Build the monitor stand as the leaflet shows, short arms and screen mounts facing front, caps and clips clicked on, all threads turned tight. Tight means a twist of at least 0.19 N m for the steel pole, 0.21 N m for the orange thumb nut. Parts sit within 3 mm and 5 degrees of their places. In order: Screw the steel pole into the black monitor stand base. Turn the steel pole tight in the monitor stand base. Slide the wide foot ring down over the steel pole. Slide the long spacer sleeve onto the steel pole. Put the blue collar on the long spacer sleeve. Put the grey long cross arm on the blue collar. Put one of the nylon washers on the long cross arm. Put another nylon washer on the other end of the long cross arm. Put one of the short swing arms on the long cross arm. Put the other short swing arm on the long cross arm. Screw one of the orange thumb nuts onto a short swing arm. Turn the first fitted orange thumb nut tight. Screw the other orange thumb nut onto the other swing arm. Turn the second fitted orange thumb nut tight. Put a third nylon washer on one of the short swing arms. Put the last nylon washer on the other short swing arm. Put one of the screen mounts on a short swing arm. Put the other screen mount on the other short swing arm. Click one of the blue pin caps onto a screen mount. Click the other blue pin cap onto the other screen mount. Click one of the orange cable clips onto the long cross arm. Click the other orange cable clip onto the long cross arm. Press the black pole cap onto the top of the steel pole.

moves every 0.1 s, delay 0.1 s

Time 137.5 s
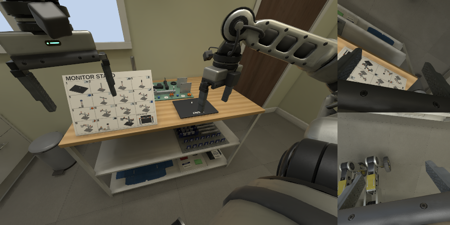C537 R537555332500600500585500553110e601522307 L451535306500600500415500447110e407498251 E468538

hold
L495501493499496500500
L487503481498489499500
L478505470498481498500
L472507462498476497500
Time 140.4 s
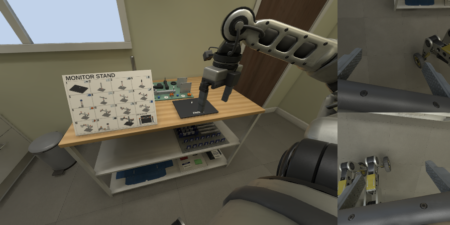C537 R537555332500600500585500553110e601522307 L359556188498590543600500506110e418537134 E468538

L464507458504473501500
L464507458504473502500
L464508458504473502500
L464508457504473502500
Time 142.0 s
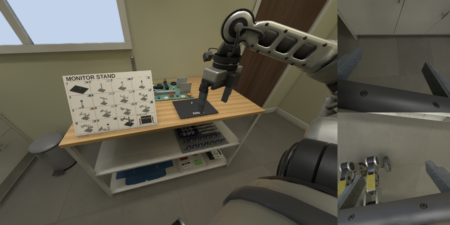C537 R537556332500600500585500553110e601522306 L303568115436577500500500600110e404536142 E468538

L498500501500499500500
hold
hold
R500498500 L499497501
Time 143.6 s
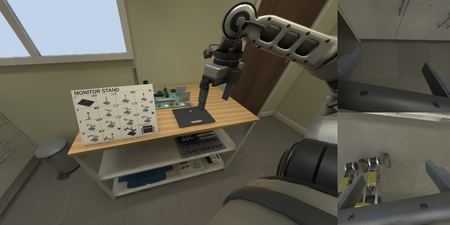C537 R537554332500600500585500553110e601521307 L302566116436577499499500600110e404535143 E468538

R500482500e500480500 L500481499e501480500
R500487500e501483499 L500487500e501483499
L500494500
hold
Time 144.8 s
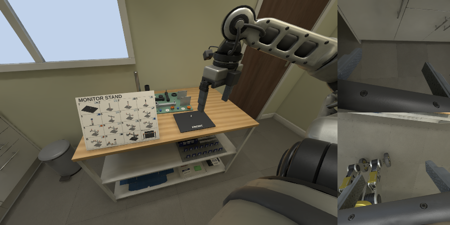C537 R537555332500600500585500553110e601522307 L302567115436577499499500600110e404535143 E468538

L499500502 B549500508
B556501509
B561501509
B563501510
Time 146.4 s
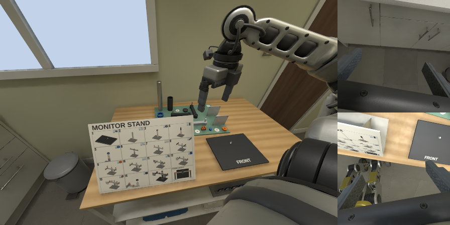C537 R537555331500600500585500553110e601521307 L302567115436577499499500600110e404535143 E468538

B500500475
R501500500 L499500501 B500500470
B501500465
B501500460
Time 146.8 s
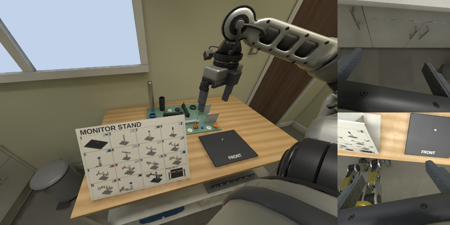C537 R537555332500600500585500553110e601522306 L302567116436577499499500600110e404535143 E468538

R500500500 B500500456
B499500451
B500500446
L500500501 B500500441
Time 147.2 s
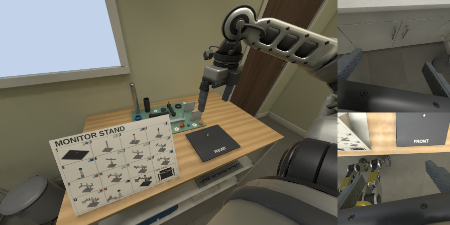C537 R537555332500600500585500553110e601522307 L302567116436577499499500600110e403535143 E468538

R500500500 B500500438
B500500434
B500500431
L499500501500501500500 B499500428
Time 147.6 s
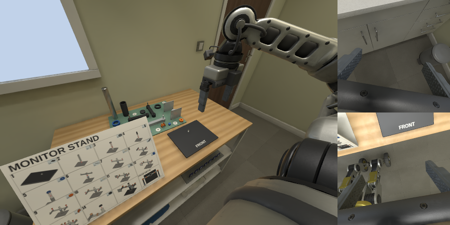C537 R537555331500600500585500553110e599522309 L302567116436577499499500600110e406535140 E468538

B499500425
R501500500 B500500422
B500500421
B500500419
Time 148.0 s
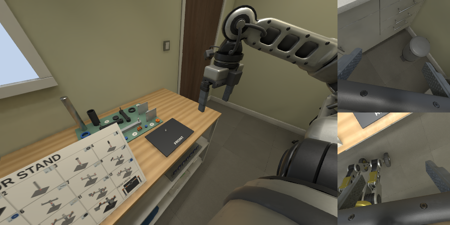C537 R538555331500600500585500553110e602522306 L302567116436577500500500600110e403535143 E468538

B500500418
B500500417
B500500416
B500500416
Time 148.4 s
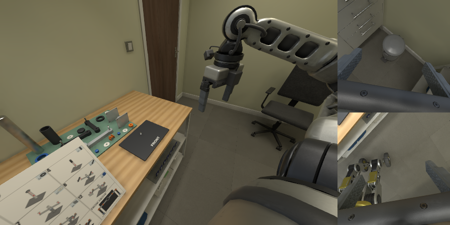C537 R538555331500600500585500553110e602522306 L302567116436577500500500600110e403535143 E468538

B499500416
B499500417
B500500418
B500500419
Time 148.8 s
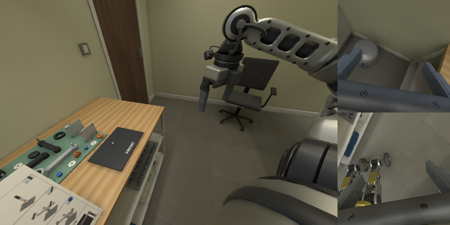C537 R538555331500600500585500553110e601522306 L302567116436577500500500600110e403535143 E468538

B500500421
B500500423
B500500425
B500500428
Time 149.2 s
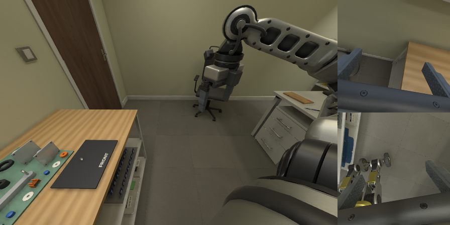C537 R538555331500600500585500553110e602522306 L302567116436577500500500600110e403535143 E468538

B500500431
B499500435
B499500439
L501500499 B500500443
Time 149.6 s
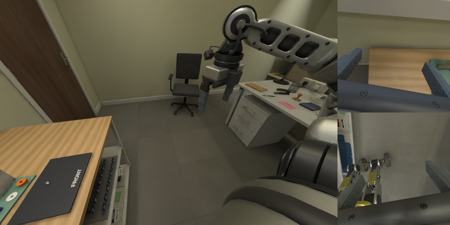C537 R538555331500600500585500553110e601522306 L302567116436577500500500600110e403535143 E468538

R499500500 B500500446
B500500451
B500500456
L500500499 B500500461
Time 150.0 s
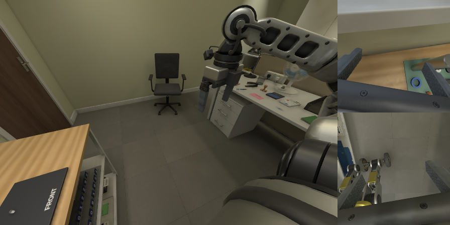C537 R537555331500600500585500553110e600522308 L302567116436577500500500600110e405535141 E468538

L500500499 B500500466
B500500471
B500500477
B500500482
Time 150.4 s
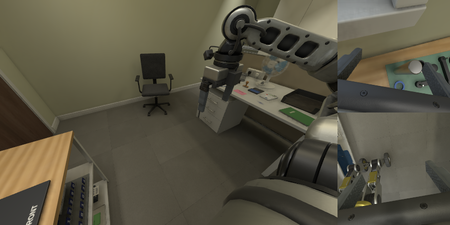C537 R537555331500600500585500553110e601522307 L302567116436577500500500600110e404535142 E468538

R499500500 L501500498500499500500 B500500488
B500500493
hold
hold
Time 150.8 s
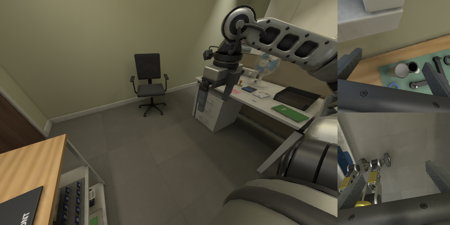C537 R537555331500600500585500553110e601522306 L302567115436577499499500600110e404535143 E468538

hold
hold
E501500
L500500500 E512499
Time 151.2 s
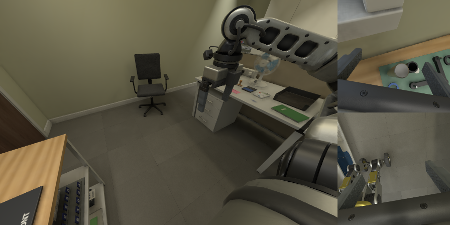C537 R537555331500600500585500553110e601522306 L302567115436577499499500600110e404535143 E468538

E535497
E565494
E596492
E622489
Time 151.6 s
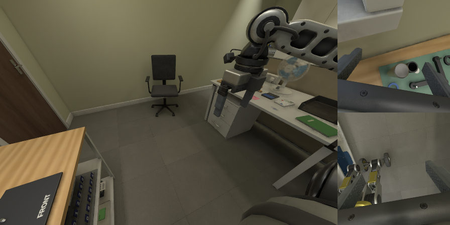C536 R560555319500600500595500532110e617522280 L281567164438577514522500598110e386535167 E481536

E642488
E654487
E658486
E652486
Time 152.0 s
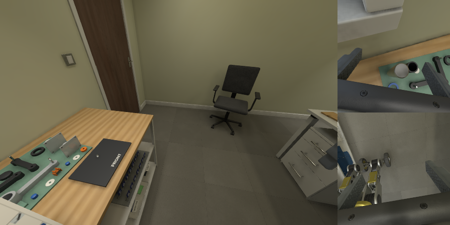C533 R599556272500600500597500476110e626523209 L280568289455577545571500571110e371536236 E514534

E638488
E615490
E586493
E553495
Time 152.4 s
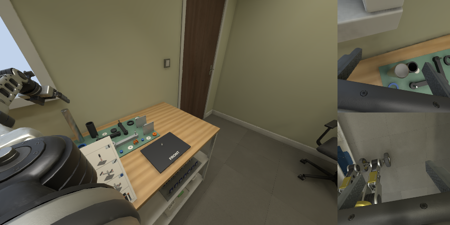C530 R606558204500600500564500423110e590524137 L358569406490577563599500515110e400537309 E550530

hold
hold
hold
hold
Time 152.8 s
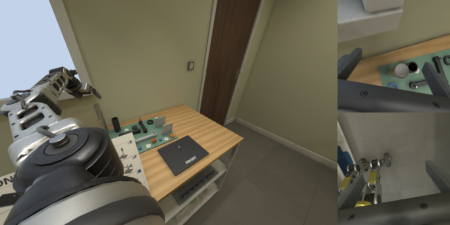C529 R603558194500600500557500418110e581524129 L375570417496577564600500506110e408537318 E555530

hold
hold
L507507503500499500461
L514515506500498500500
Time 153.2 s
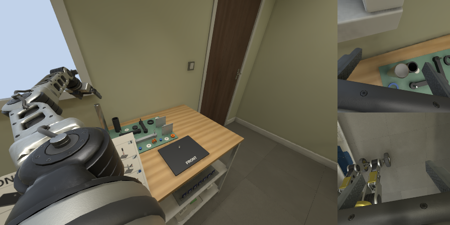C529 R603558194500600500557500418110e581524129 L377571418496577564600500507098e408538318 E555530

L515522506500498500500
L511527504500498500500
L506530502
L502531501
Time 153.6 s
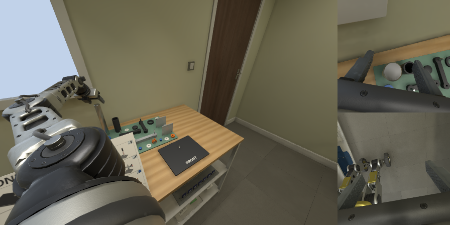C529 R603558194500600500557500418110e581524129 L382582420494577564600500510071e407542317 E555530

L500526500
L500519500
L500515500
L501512500
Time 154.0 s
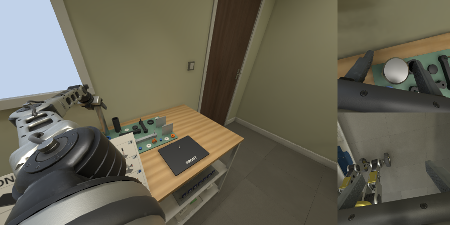C529 R603558194500600500557500418110e581524129 L382591420494577564600500510071e408545317 E555530

L500506500
L500502499
hold
hold
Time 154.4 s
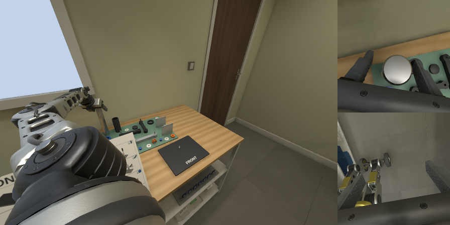C529 R603558194500600500557500418110e581524129 L382594420494577564600500509071e408546317 E555530

L499500500500500500460
L500500500500500500460
L500499500500500500460
L500499500500500500465
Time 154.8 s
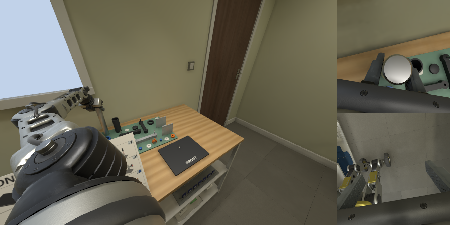C529 R603558194500600500557500418110e581524129 L382594420494577564600500509034e408546317 E555530

hold
hold
L500497500
L502485499500501500500
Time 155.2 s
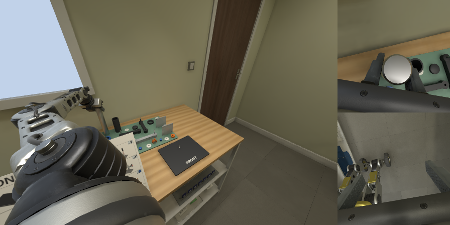C529 R603558194500600500557500418110e581524129 L382594420494577564600500509034e408546317 E555530

L506473497500505500500
L518472489500516500500
L530477481501527500500
L536484477501533500500
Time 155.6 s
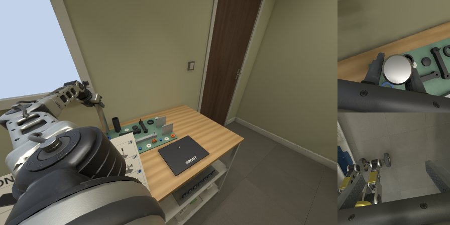C529 R603558194500600500557500418110e581524129 L389583416508577563599500487034e404544311 E555530

L539490476500535500500
L540493475500536500500
L540493474500536499500
L539492473500536499500
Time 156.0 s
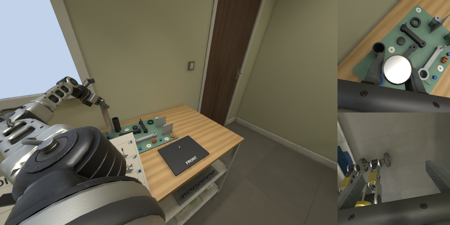C529 R603558194500600500557500418110e581524129 L404580406536577553583500444034e403546308 E555530

L538492472500536499500
L538493472500536499500
L537493472500536500500
L536493471500536500500
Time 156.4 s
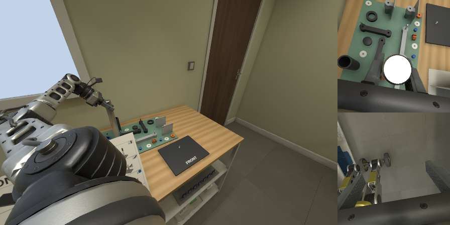C529 R603558194500600500557500418110e581524129 L422576392560577523535500406034e404547310 E555530

L535493471500535499500
L535492471500535499500
L534492471500536500500e506490511
L533493471500536500500e505481511
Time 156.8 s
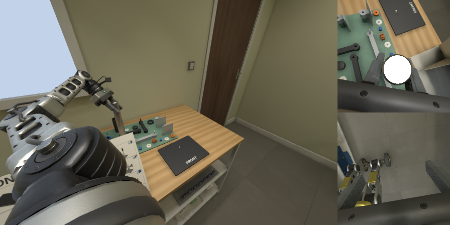C529 R603558194500600500557500418110e581524129 L435574381564577493490500401034e406545313 E555530

L532493471500536500500e505477510
Re500501500 L531492471500535500500e507478512
Re500500500 L530492472499535500500e510480513
L529493473499534500500e512480514
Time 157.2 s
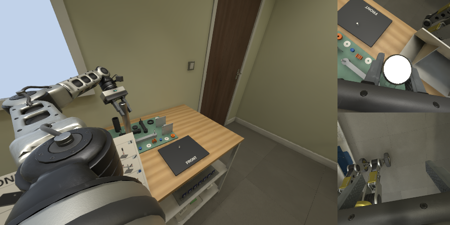C529 R603558194500600500557500418110e581524129 L449570368551577461439500420034e408536318 E555530

L527494475500532500500e512486514
L521494480500527500500e511493512
L515495486500519499500e509495510
L508498493500510499500
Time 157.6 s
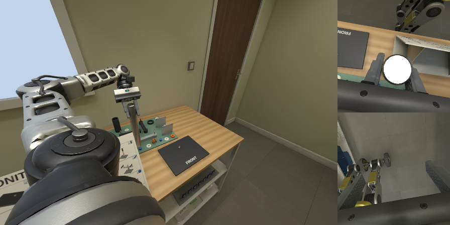C529 R603558194500600500557500418110e581524129 L460568358527577442409500457034e414530325 E555530

L502498498500503500500
hold
hold
B501500499
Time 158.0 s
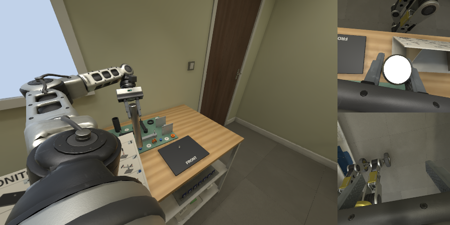C529 R603558194500600500557500418110e581524129 L461568357525577441408500460034e414530325 E555530

B509500493
B523500483
B532499477
L504500502 B530499479
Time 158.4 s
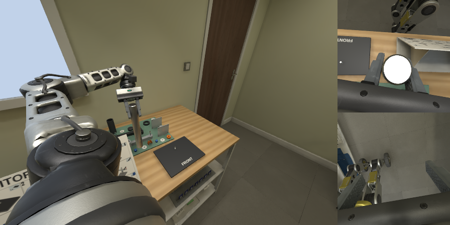C529 R603558194500600500557500418110e581524128 L461568357526577441408500460034e414530325 E555530

L500499499 B517500488
B511500498
B519500505
L501500501 B532500508
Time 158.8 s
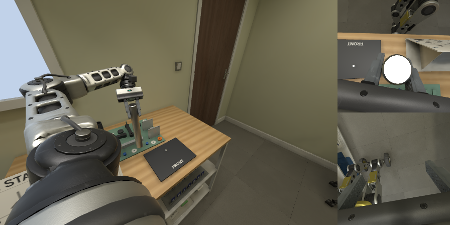C529 R603557194500600500557500418110e581525128 L461568357526577442408500460034e415530326 E555530

B539500509
B535500507
B521500504
hold
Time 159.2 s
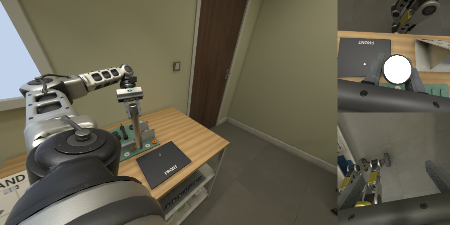C530 R603558194500600500557500418110e581524128 L461568357525577441408499460034e414530325 E555530

hold
hold
hold
hold
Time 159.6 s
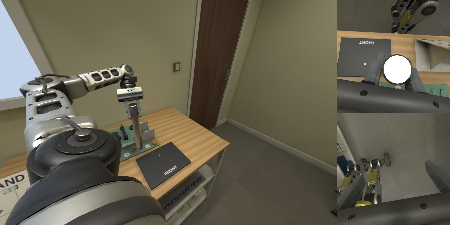C529 R603558194500600500557500418110e581524129 L461568357526577441408500460034e414530325 E555530

hold
hold
R500502500 L500501500
R500509500e500509500 L500508500e500509500
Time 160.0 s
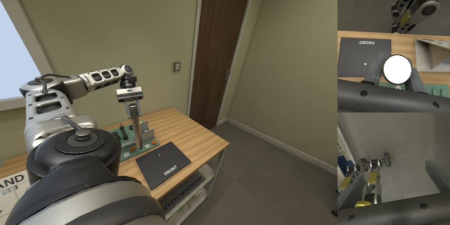C529 R603558194500600500557500418110e581525129 L461568357526577441408500460034e414530325 E555530

R500518500e500518500 L500516500e500518500
R500523500e500523500 L500522500e500522500
R500524500e500523500 L500524500e500522500
R500524499e500523500 L500523500e500522500
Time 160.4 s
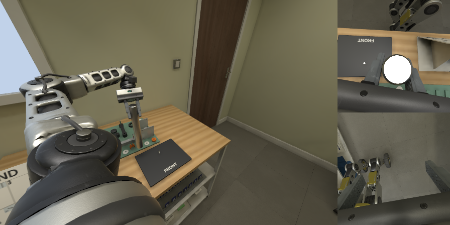C529 R603559194500600500557500418110e581525129 L461569357525577441408500460034e414530325 E555530

R500519499e500520500 L500518500e500521500
R500511500e500514501 L500510500e500517500
hold
hold
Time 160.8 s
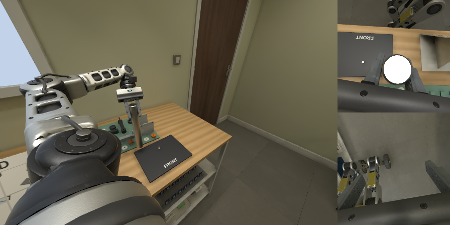C529 R603557194500600500557500418110e581524129 L461567357525577441408500460034e414529325 E555530

hold
hold
hold
L512500502
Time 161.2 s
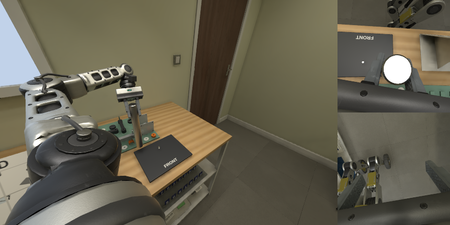C529 R603557194500600500557500418110e581524129 L461568357526577441408500460034e414529325 E555530

L525500503
L534501504
L538501505
L538501505
